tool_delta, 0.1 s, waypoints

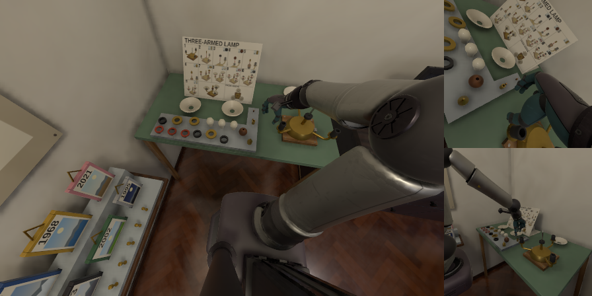R 218 512 461, 0 100 -1, -39 1 92, 53, tips 15 12 124, 23 81 126, 7 81 126, -9 40 66, -22 39 59. Base. Camera 1427, 0 87 50, 100 0 0

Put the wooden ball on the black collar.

R567522540499500479500t500500500i500500500m500500500r500500500l500500500 B500500500
